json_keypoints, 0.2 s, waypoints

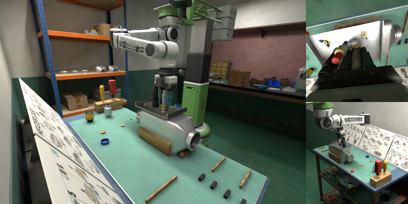R 666 301 202, 0 0 -100, 0 100 0, 32. Base. Camera 1140 736 407, -65 -70 -30, -74 67 2
{"arm": {"points": [665.3, 301.0, 322.5, 665.9, 275.3, 202.4, 665.7, 327.2, 202.5]}, "base": [0.0, 0.0, 0.000]}

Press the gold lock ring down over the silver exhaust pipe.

{"arm": {"points": [665.0, 301.3, 325.2, 665.4, 275.7, 205.1, 665.5, 327.5, 205.2]}, "base": [0.0, -0.3, 0.000]}
